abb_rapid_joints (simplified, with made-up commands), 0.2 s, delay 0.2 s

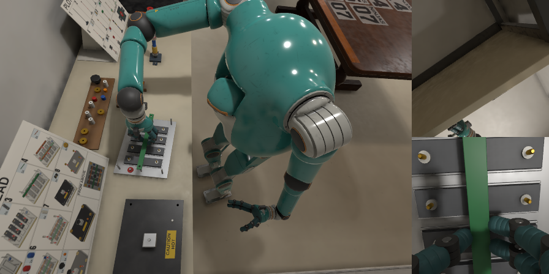R joints 79 33 -72 98 -104 86 100, 409 -22 823, -5 1 -100, -93 35 5, 13, tips 0 -15 145, 12 15 146, -12 15 146. L joints -11 5 36 24 -42 104 -107, 102 323 610, 97 -19 14, 7 81 58, 126, tips 0 75 145, 12 -74 147, -12 -74 147. Torso joints 470. Base. Camera 381 390 1544, -24 -44 -86, -95 29 12
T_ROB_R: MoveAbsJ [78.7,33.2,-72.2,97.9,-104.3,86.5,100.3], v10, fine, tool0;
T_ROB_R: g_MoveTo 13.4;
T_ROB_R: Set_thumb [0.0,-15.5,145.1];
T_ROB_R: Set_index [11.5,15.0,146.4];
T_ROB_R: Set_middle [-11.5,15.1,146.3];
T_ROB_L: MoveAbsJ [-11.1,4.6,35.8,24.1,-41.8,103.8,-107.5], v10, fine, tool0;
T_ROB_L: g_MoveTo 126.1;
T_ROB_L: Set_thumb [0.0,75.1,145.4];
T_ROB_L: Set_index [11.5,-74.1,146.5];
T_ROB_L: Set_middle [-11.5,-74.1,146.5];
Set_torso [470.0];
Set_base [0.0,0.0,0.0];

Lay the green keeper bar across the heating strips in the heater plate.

T_ROB_R: MoveAbsJ [78.1,33.0,-72.6,97.5,-104.9,85.8,100.1], v20, fine, tool0;
T_ROB_R: g_MoveTo 0.3;
T_ROB_R: Set_thumb [0.0,-5.7,141.3];
T_ROB_R: Set_index [11.5,7.7,143.7];
T_ROB_R: Set_middle [-11.5,7.4,143.5];
T_ROB_L: MoveAbsJ [-11.1,4.6,35.8,24.0,-41.8,103.8,-107.5], v10, fine, tool0;
Set_base [0.1,0.1,0.0];
